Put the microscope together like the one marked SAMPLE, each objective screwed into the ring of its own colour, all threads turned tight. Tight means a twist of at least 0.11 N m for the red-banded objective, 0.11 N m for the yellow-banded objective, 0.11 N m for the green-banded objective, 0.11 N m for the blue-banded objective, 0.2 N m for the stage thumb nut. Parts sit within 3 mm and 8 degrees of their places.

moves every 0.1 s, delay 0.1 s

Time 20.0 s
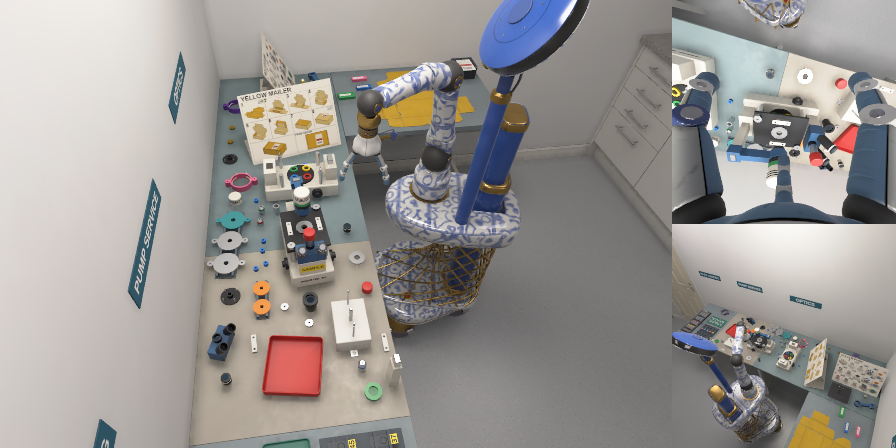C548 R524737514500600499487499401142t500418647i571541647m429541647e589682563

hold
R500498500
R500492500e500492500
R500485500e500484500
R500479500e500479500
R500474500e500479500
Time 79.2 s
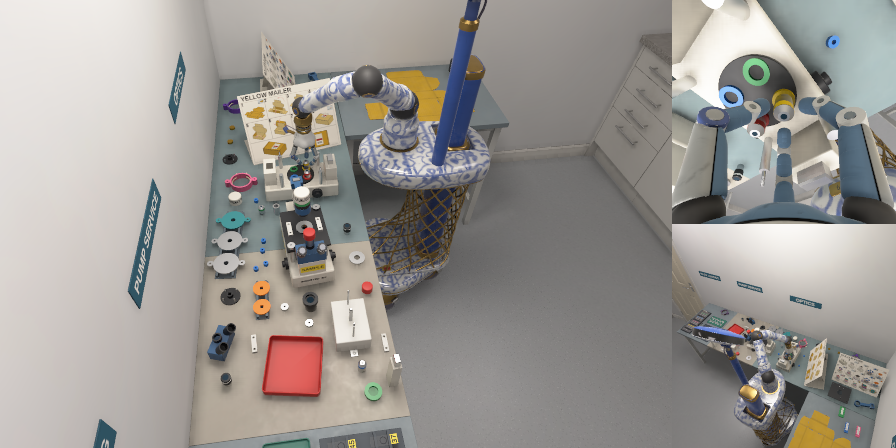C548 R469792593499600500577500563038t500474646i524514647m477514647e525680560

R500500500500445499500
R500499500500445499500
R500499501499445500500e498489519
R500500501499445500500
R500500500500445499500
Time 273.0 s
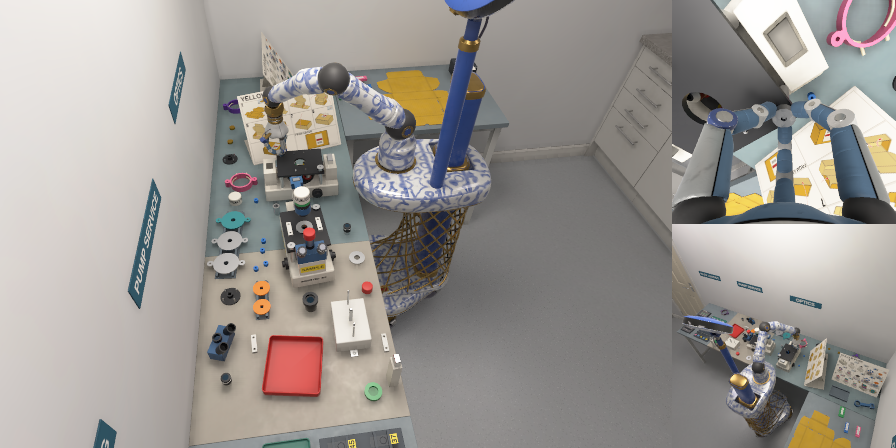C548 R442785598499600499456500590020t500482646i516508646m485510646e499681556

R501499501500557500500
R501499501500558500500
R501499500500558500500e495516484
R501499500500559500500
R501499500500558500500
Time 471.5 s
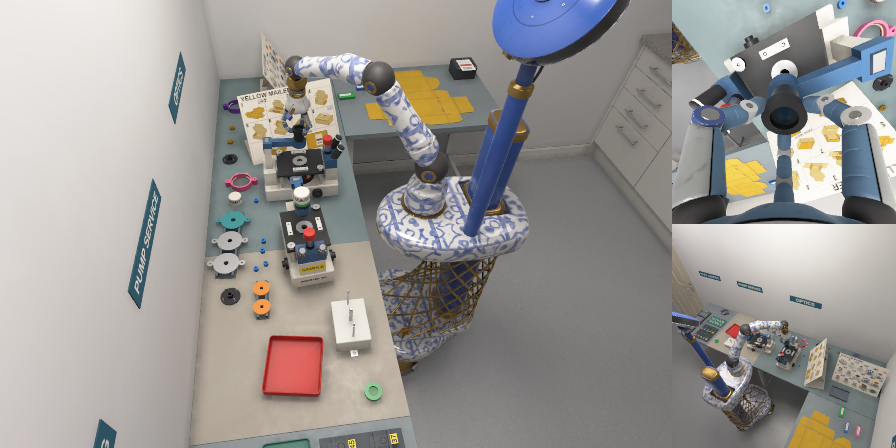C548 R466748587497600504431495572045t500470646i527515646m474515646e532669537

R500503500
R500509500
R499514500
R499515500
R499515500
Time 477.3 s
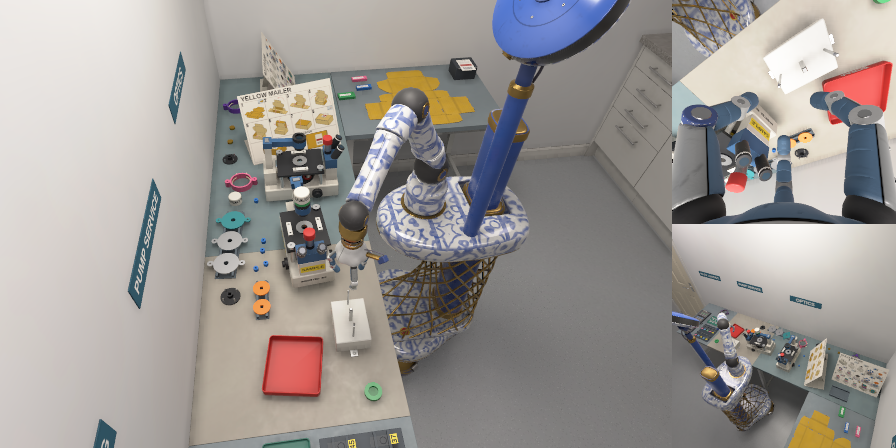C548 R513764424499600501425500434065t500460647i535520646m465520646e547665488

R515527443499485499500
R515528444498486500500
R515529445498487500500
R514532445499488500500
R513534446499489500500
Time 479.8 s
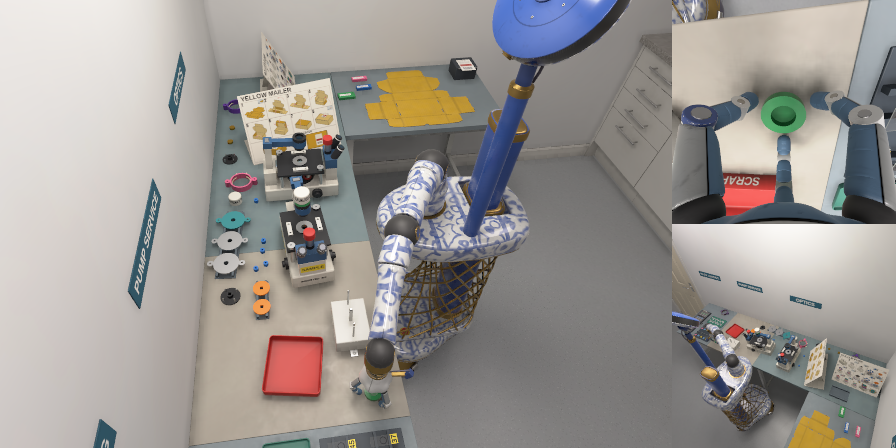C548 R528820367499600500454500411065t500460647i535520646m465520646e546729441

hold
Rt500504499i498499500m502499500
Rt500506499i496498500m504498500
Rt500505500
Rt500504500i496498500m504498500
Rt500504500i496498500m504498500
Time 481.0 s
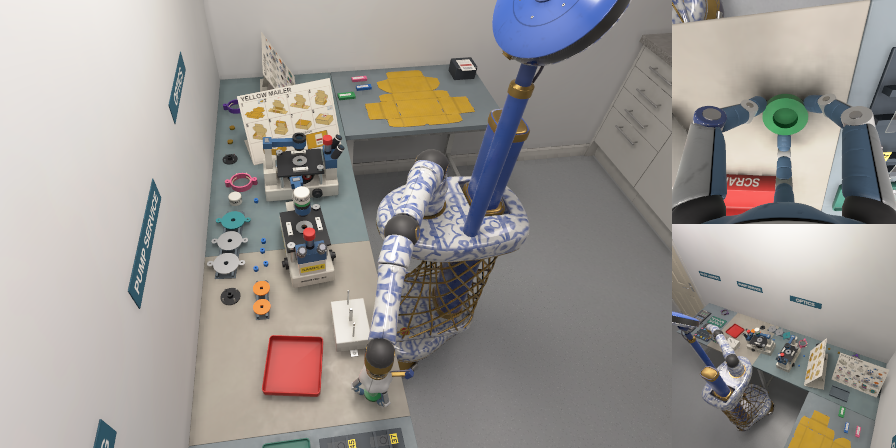C548 R528820367499600500454500411048t500470647i529517647m472517647e546729441

Rt500511496i486492495m514492495
Rm513492495
hold
hold
R500487501
R499473503
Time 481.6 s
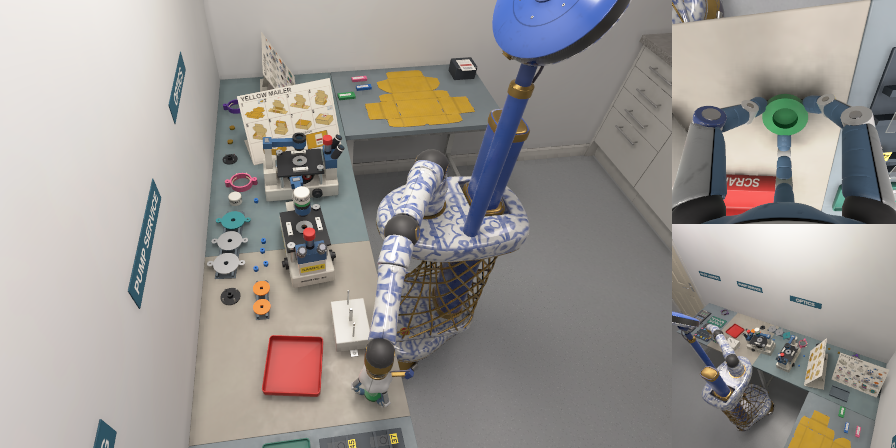C548 R528820367499600500454500411046t500471646i528516646m473516646e546729441

R497458510
R495449519500501499500
R492447530500504499500e487442527
R489450539500507500500e488441534
R487454546501510500500
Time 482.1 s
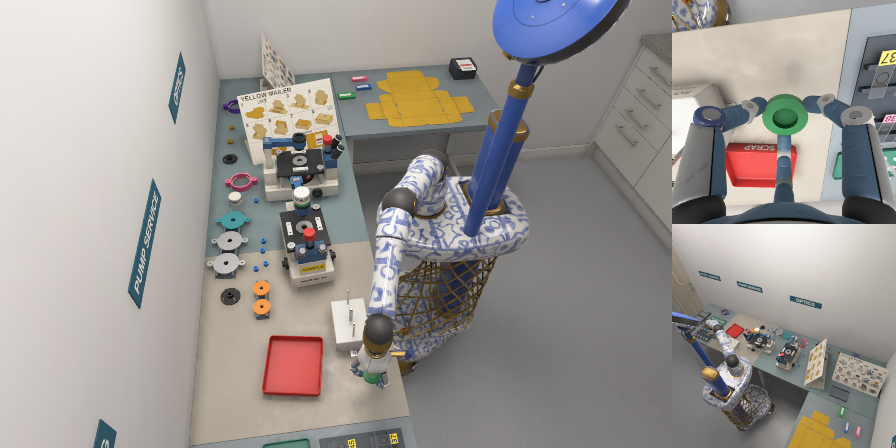C548 R526798375500600499451499413046t500471646i528516646m473516646e542706449

R487459550501512500500
R486463552501513500500
R484466555501513500500
R484469556501514499500
R485470557501516499500
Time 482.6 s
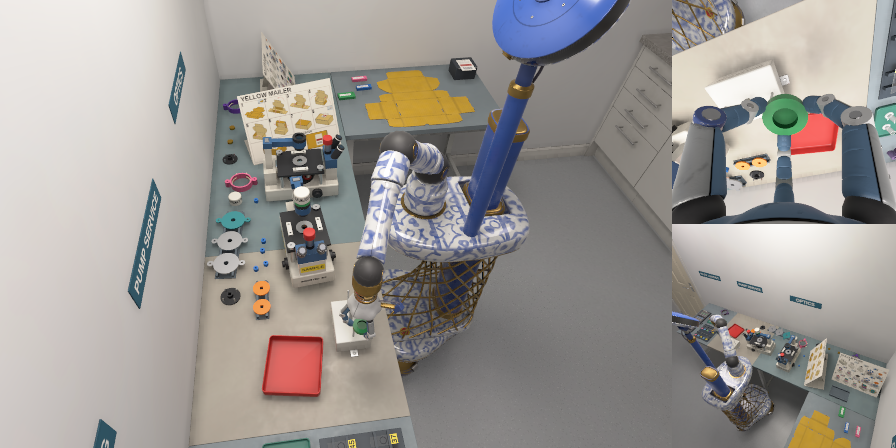C548 R517775404499600498432498427046t500471646i528516646m473516646e542674476

R485472558501517500500
R484474559501517500500
R484475558501517500500
R483476559501518500500
R484477559501519500500
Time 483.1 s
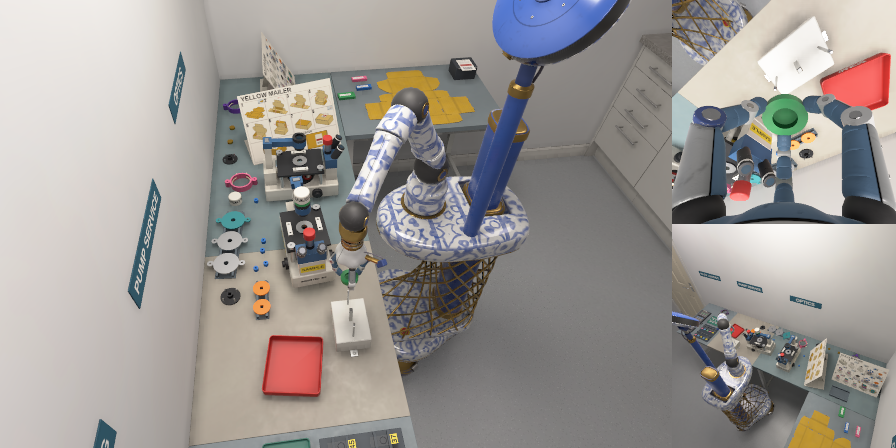C548 R509761435498600498413497451046t500471646i528516646m473516646e552660498

R484478560500519500500
R483479560500519500500
R483480560501520500500
R483480561501520500500
R483481561500520500500
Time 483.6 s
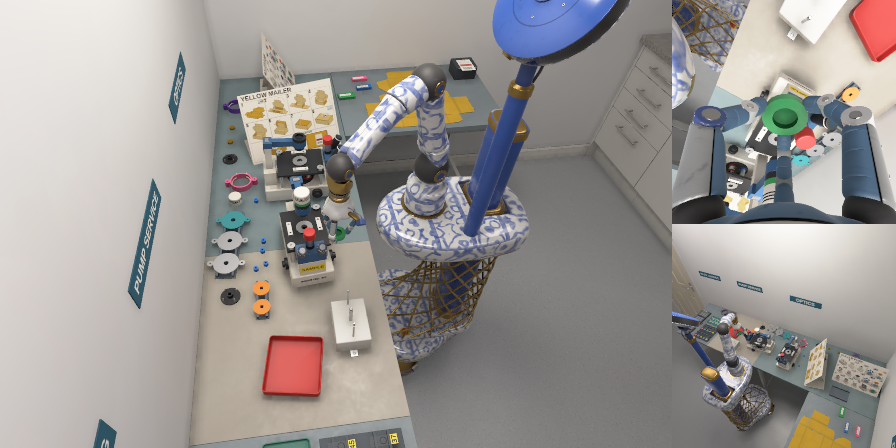C548 R500749468497600498401497485046t500471646i528516646m473516646e565654512

R483481561500519500500
R483482561500519500500
R483483562500519500500
R483483562500519500500
R482484562500519500500
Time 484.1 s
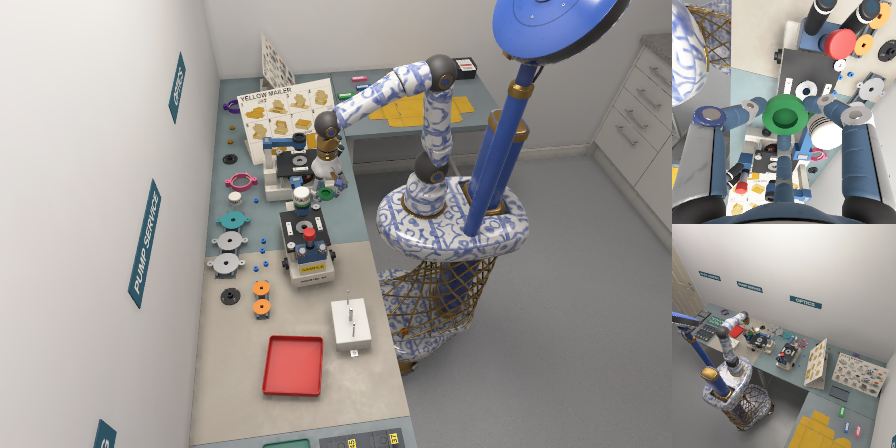C548 R492741497496600498401497517046t500471646i528516646m473516646e569653517

R482485562501518500500
R483487561501516500500
R483488561500516501500
R483490562500515501500
R482492563500514500500
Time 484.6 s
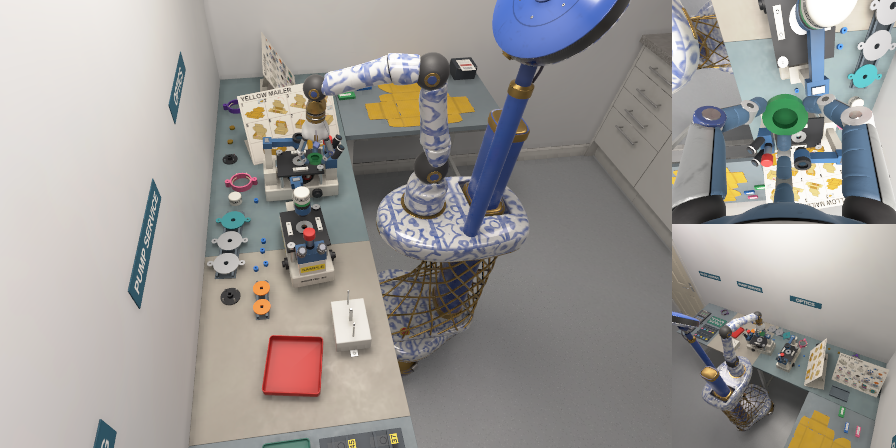C548 R482732534495600498413497550046t500471646i528516646m473516646e562654521

R482495561500513500500
R482497562500513501500
R482502562501511501500
R481508561501509500500
R482519555500506500500
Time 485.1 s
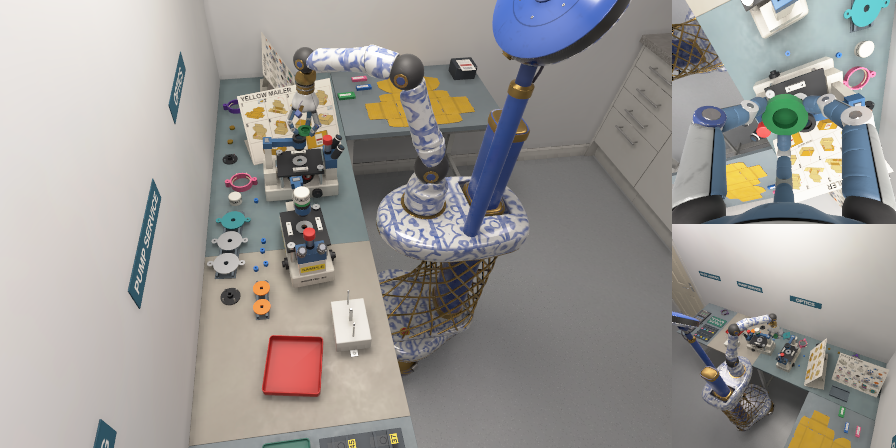C548 R472731567495600498427497568046t500471646i528516646m473516646e543661530

R484528548500504501500
R489528533
R493523517
R496518506
R498514502
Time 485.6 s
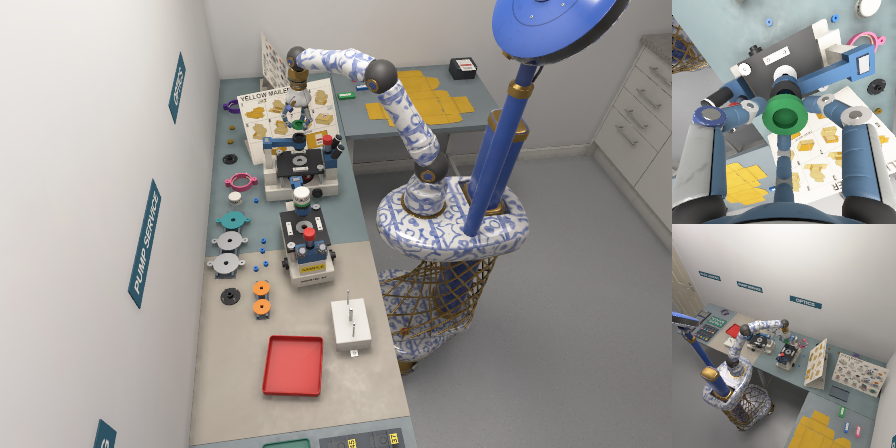C548 R466743586495600498431498572046t500471646i528516646m473516646e533668538

R499512501
R499510501
R499506501
hold
Ri486494496m512491496
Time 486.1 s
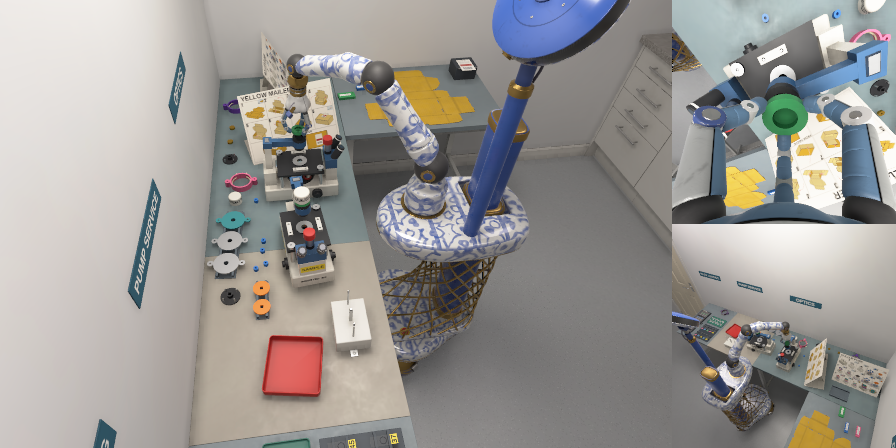C548 R465749587494600498431497572046t500471646i528516646m473516646e531670539

hold
hold
R501502499i488493495m513492495
R503506498501500500500
R502508499
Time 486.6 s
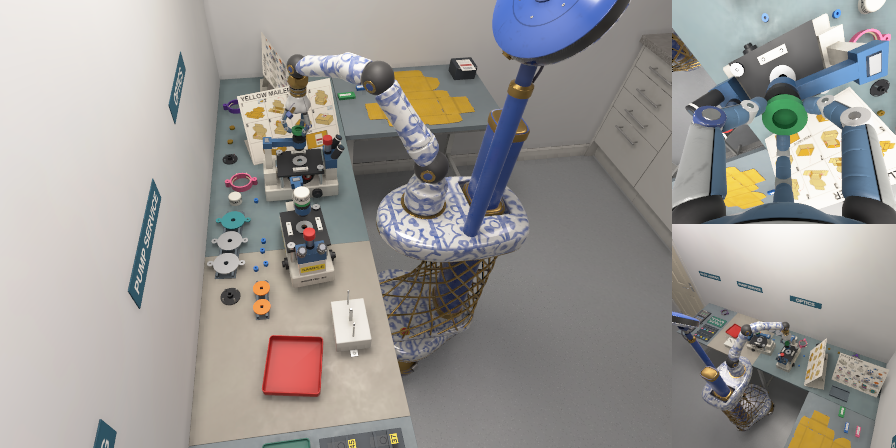C548 R465750587494600498431497572046t500471646i526517646m472515646e532670538

R500508499
R500510500
R500510500
R500506500i489492496m514493495
hold
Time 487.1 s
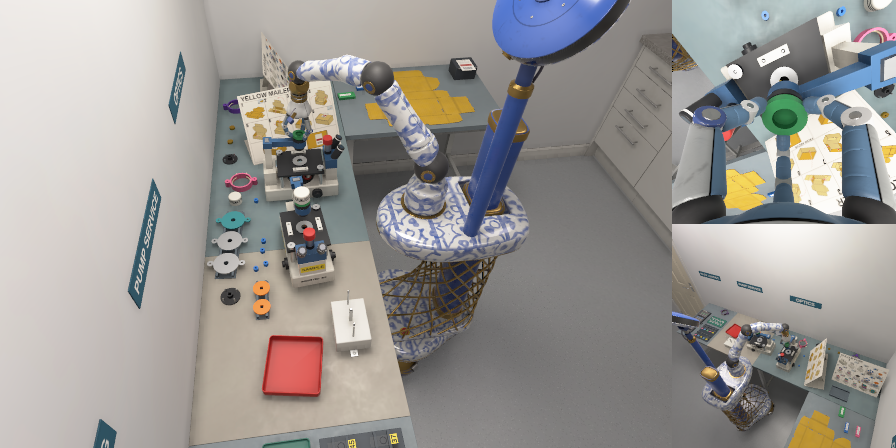C548 R466754586494600499431496572046t500471646i527516646m472515646e531670538

hold
Rt500505498i494496498m507496498
Rt500499500i499501500m500499500
Ri500501500m499500500
Rt500499500i501501500m498500500
Rt500498500i501501500m498501500
Rt500497500i502502500m497501500
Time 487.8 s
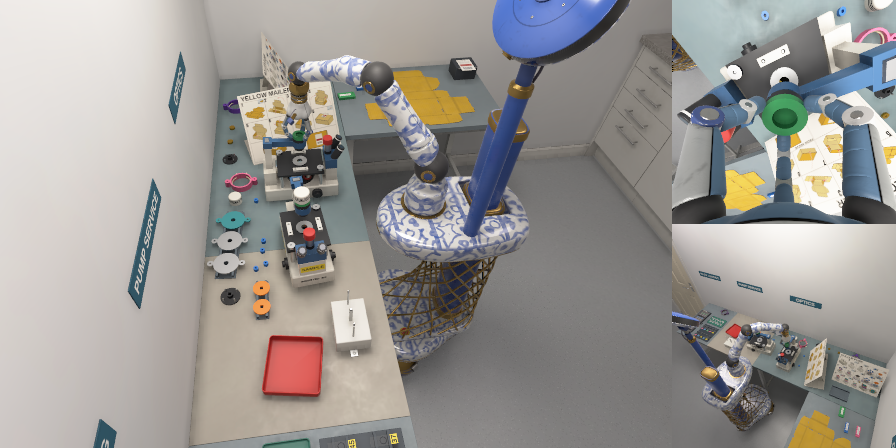C548 R466755586494600499431496572050t500468646i529517646m471516646e531670539

Rt500493500i505503500m495503500
hold
hold
Rt500498500
hold
Rm500501500
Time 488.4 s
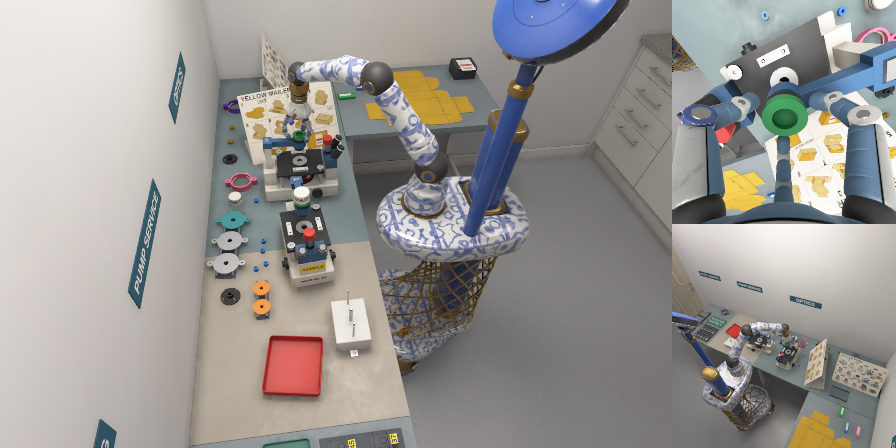C548 R466755586494600499431496572063t500461646i534520646m466519646e531670539

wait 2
R500488501t500499500i501500500m499501500
R500475503500500499500
R499464508500500497500
R497461514501500496500
R496470515501500497500
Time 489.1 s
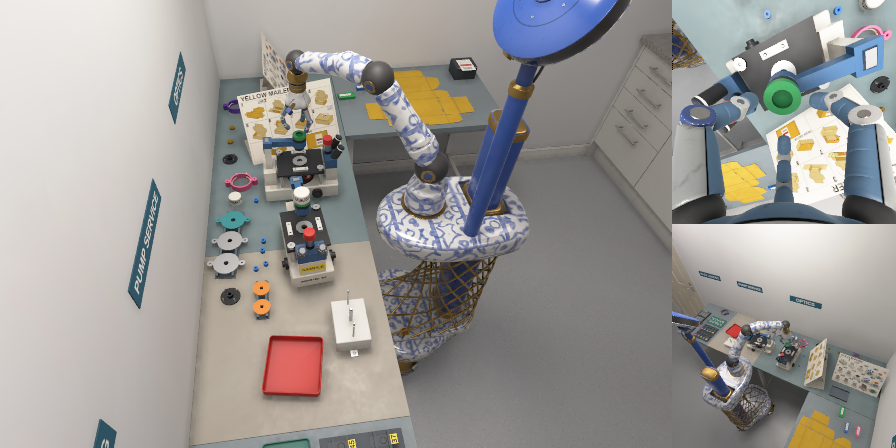C548 R465741590497600500430498572064t500460646i535520646m465520646e530671540

R497482512500500498500
R499491507
hold
hold
hold
hold
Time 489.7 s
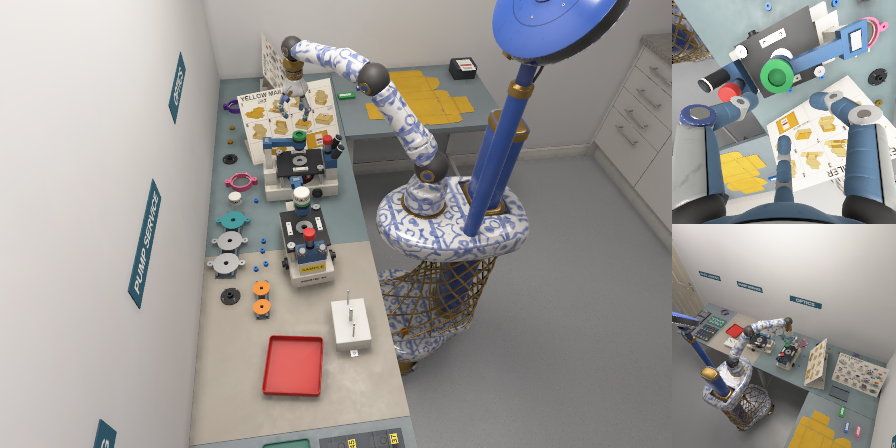C548 R465736593499600500430500572064t500460646i535520646m465520646e529673542

B499496505
B498490514
B497483525
B496476535
B495469544
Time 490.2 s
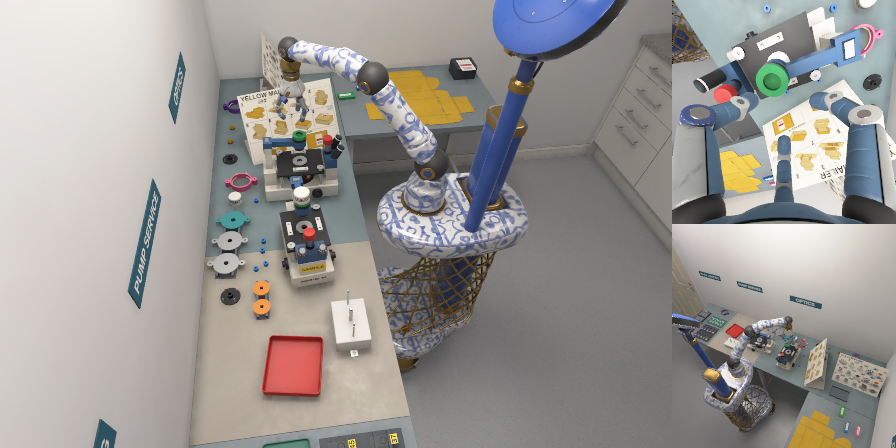C548 R460736591499600500425499567064t500460646i535520646m465520646e527673545

B494464551
B494459558
B493456564
B493453567
B493452568
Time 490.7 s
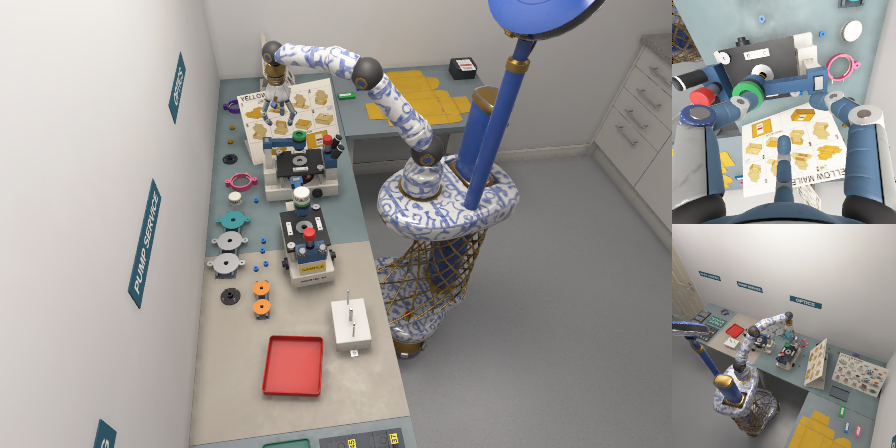C548 R448736583499600500414500551064t500460646i535520646m465520646e524673551

B494451570
B494453568
B493454566
B493457561
B494462554
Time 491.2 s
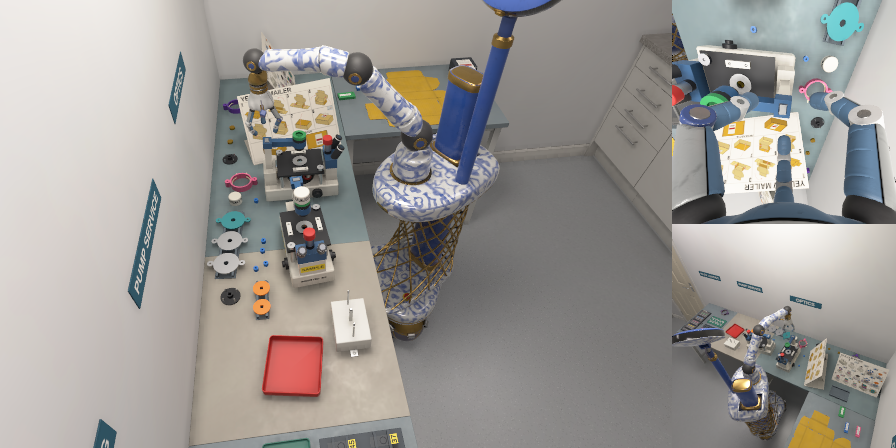C548 R436736570499600500404500527064t500460646i535520646m465520646e517673558

B495467548
B496473540
B496478531
B497485520
B498493510
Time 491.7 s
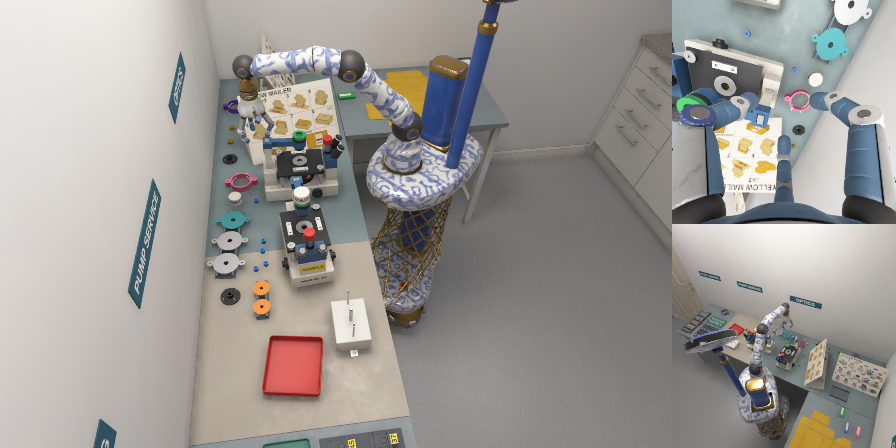C548 R429736561500600499401500512064t500460646i535520646m465520646e511673562

hold
hold
hold
hold
hold
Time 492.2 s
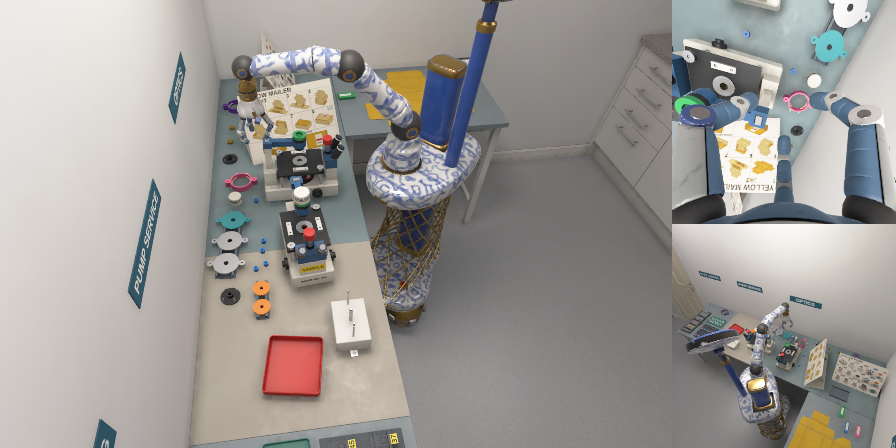C548 R429736561499600499401500511064t500460646i535520646m465520646e511673562

R499502500
R494511501
R488523501
R481537502500500501500
R476549502500499503500
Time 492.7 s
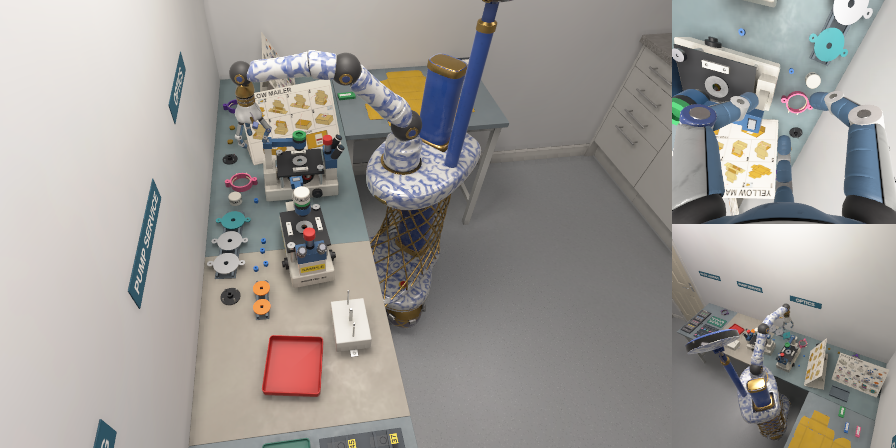C548 R425743561499600500401499511064t500460646i535520646m465520646e508676562

R474554502500499503500
R473557502500499504500
R472557503500499505500
R472556503500499505500
R472556503499499504500
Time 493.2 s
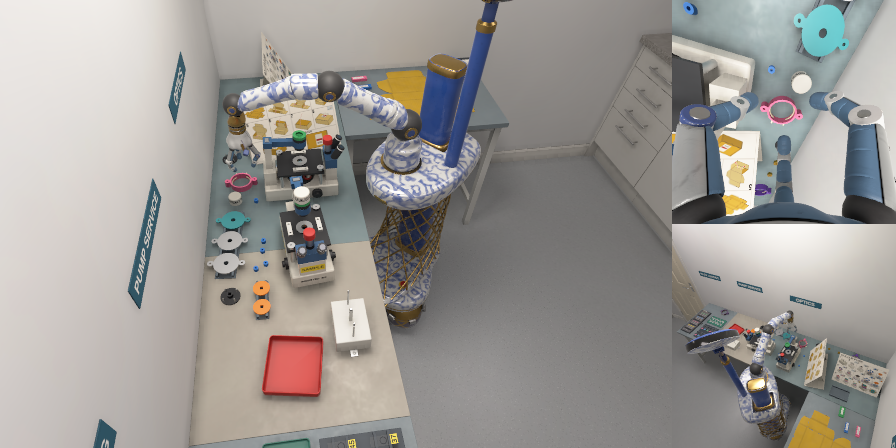C548 R411773563494600500401494509064t500460646i535520646m465520646e495690561

R474556502499499504500
R477553502
R481545501500500503500
R488532500
R494519500
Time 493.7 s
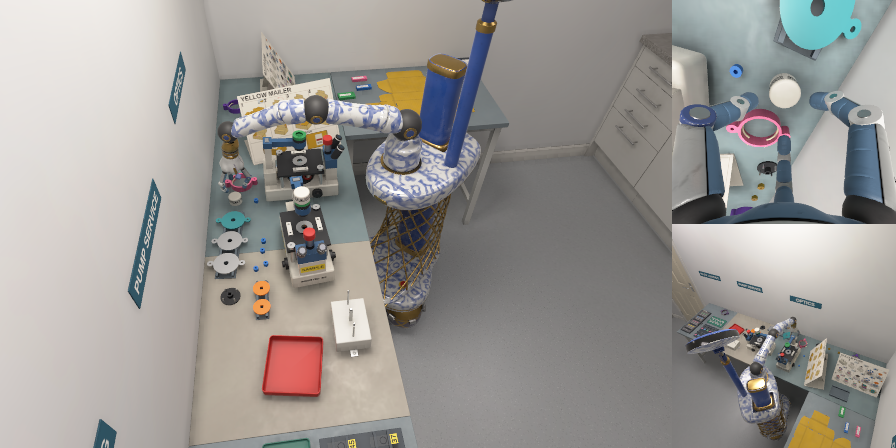C548 R398801564490599499401490509064t500460646i535520646m465520646e483716564

R498509500
hold
hold
hold
R500510500
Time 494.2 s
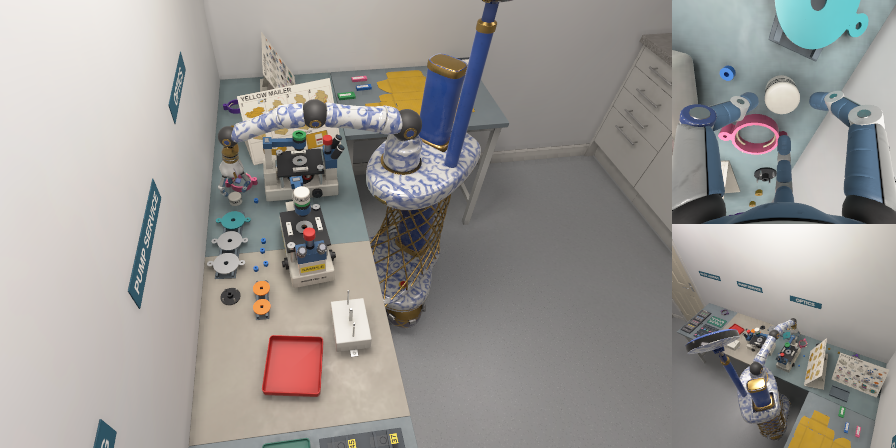C548 R398803564489599499401489509064t500460646i535520646m465520646e483718564

R500521500
R499525500
R498523500
R498518500
R499514500
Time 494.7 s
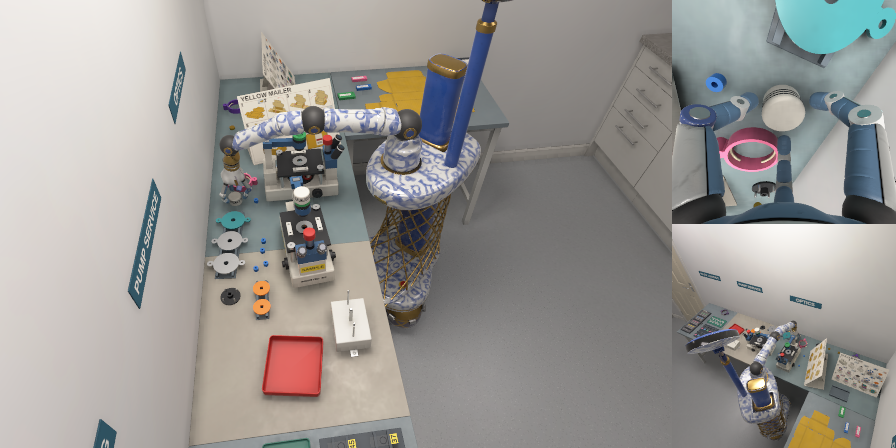C548 R397815563489599499401489509064t500460646i535520646m465520646e481726565

R500507500
R500502500
hold
Rt500502500i498499500m502499500
Rt500504500i496498500m504498500
Rt500504500
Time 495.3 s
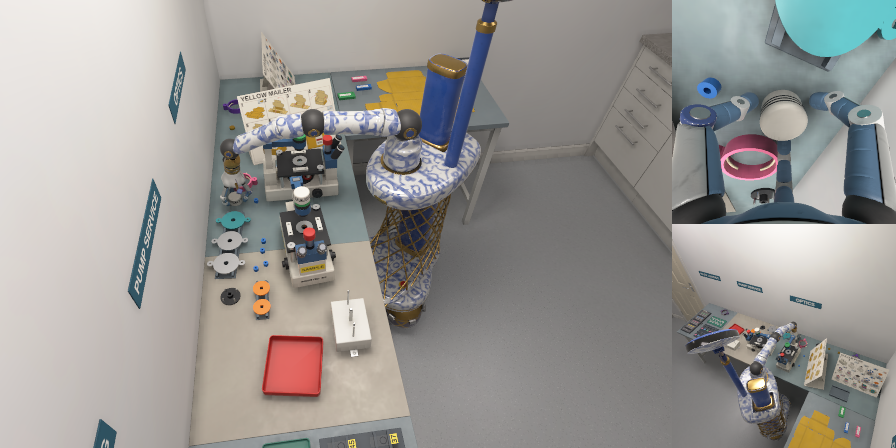C548 R397817563489599499401489509061t500461646i533519646m467520646e481728565

Rt500504500i496498500m504498500
Rt500504500i496498500m503498500
Rt500504500i496498500m503498500
Rt500504500i496498500m503498500
Rt500504500i496498500m503498500
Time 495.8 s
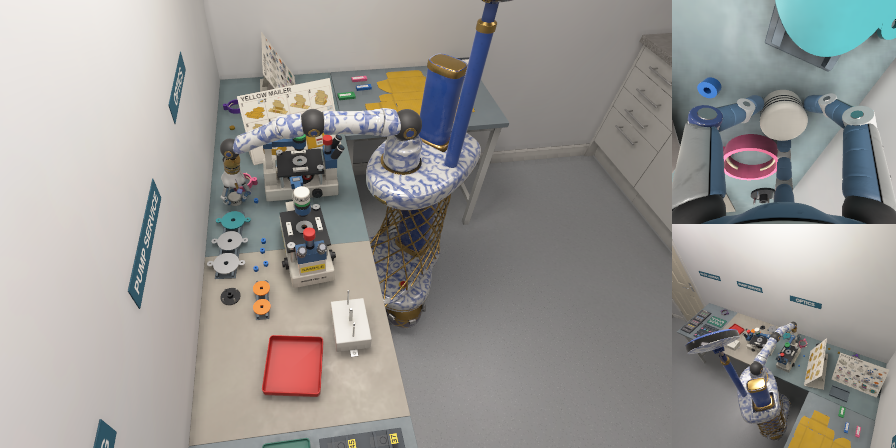C548 R397817563489599499401489509050t500467646i528517646m471517646e481728565

R500500500t500499500i496498500m499500500
Rt500502499i498498499m502498499
Rt500507498i492495497m509494497
Rt500513496i487492494m516491494
Rt500514496i485491494m517491494
hold
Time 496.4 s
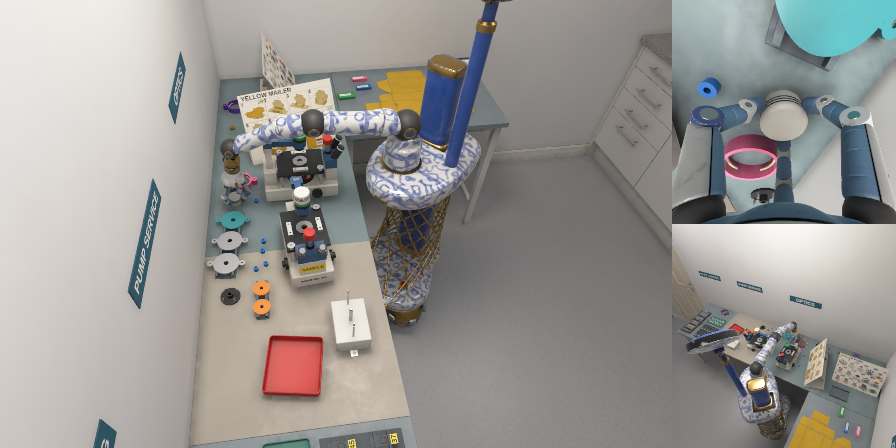C548 R397817563489599499401489509046t500469646i525515646m473516646e481728565

hold
R501488500m515490494
R502475500
R504459501
R507448501500501500500
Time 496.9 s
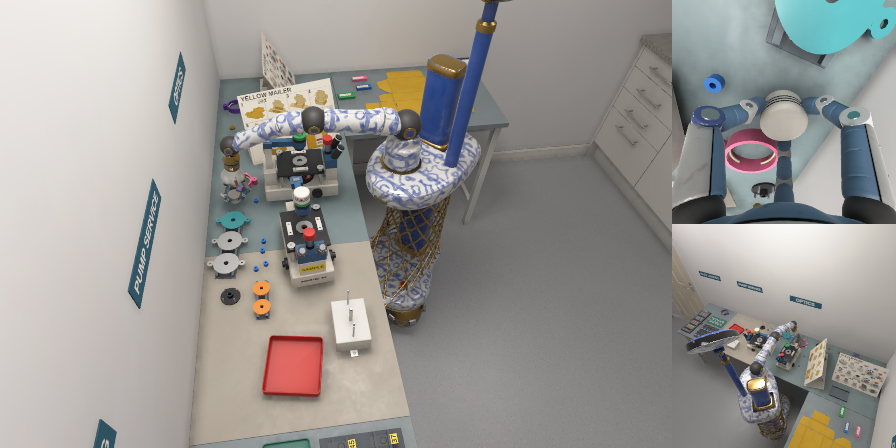C548 R397812563489599499401489509045t500469646i525515646m473516646e481723564

R511440502500503500500
R515437503500504500500
R518438505500504501500
R522439506499504501500
R527441507499505500500
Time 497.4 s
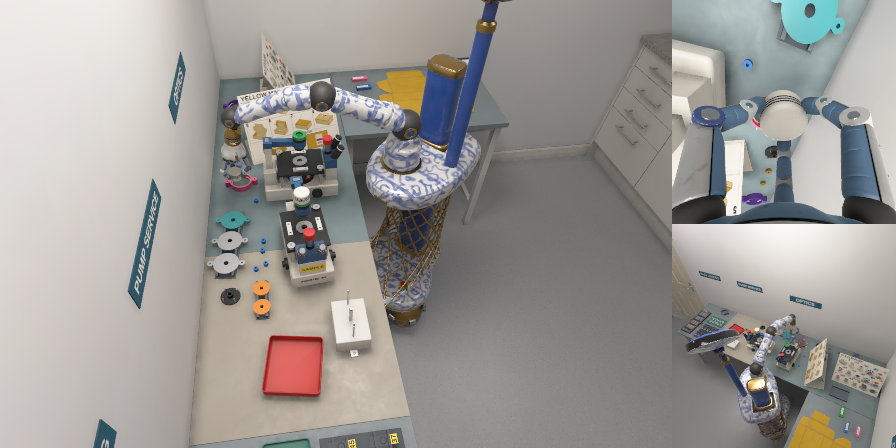C548 R405778565486599499402487514045t500469646i525515646m473516646e494692563

R531443509500506500500
R536447512500506500500
R542452514500506500500
R548460516499506500500
R552466517499505500500
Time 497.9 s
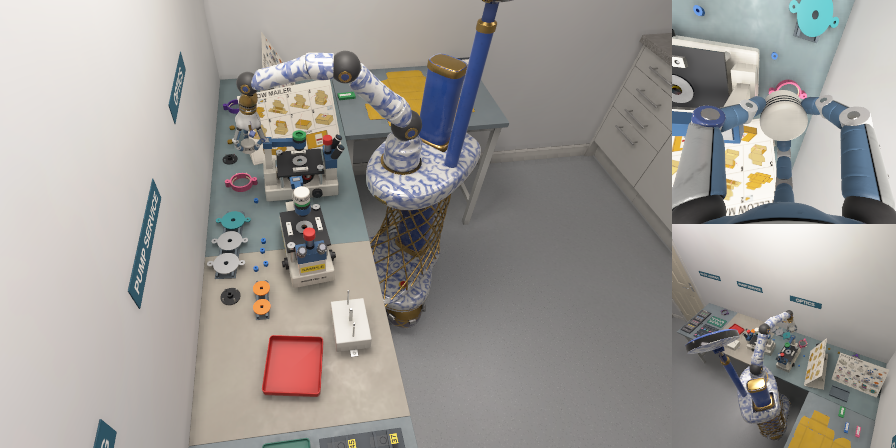C548 R424750571484599500404485525045t500469646i525515646m473516646e516668566

R556472519500505500500
R558479521500505500500
R559485521500504499500
R556490521500503499500
R544501516
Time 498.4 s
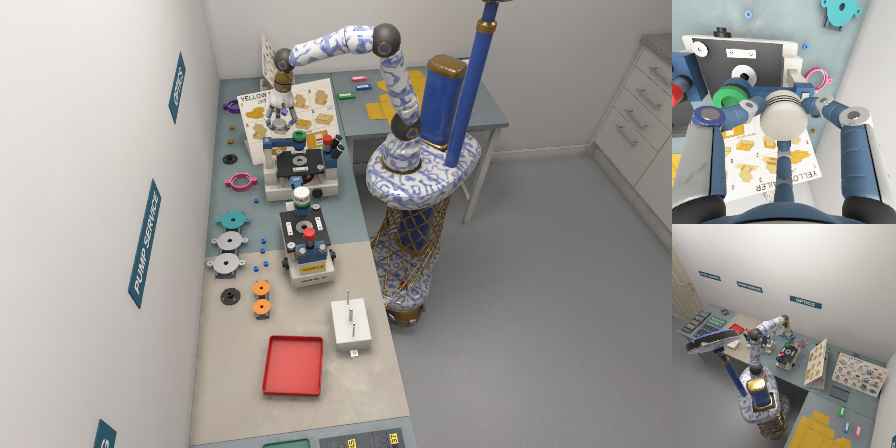C548 R455738582482598500407483533045t500469646i525515646m473516646e546655574

R531511512500501499500
R515514507
R505512503
R501507500
hold
